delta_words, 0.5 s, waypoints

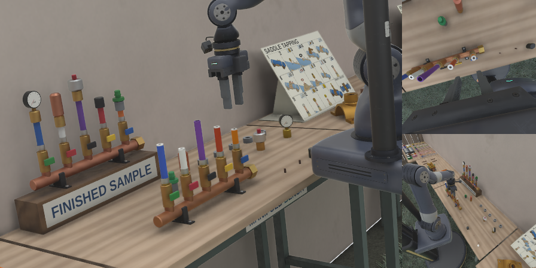R 39 327 1617, 0 100 -1, 62 0 79, 38. Base. Camera 562, -3 24 97, 99 13 0

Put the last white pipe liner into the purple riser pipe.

R right 132 down 57 away 140 tipaway 0 B500500500
